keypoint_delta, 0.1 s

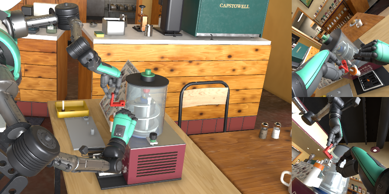R -24 536 1195, 25 12 96, 4 -99 11, 2, tips 15 35 124, 16 60 125, 7 45 62, -10 43 56, -22 42 51. L -82 474 1238, 8 99 15, -91 13 -38, 0, tips 15 -37 123, 16 -55 126, 6 -45 63, -10 -43 56, -22 -42 51. Base. Camera 790, 3 36 93, 100 -8 0

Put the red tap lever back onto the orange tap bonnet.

R501500500498496500498505500t501512496i502486495m500500500r500500500l500500500 L501505487501497518501496518t502486495i502514495m500500500r500500500l501500500
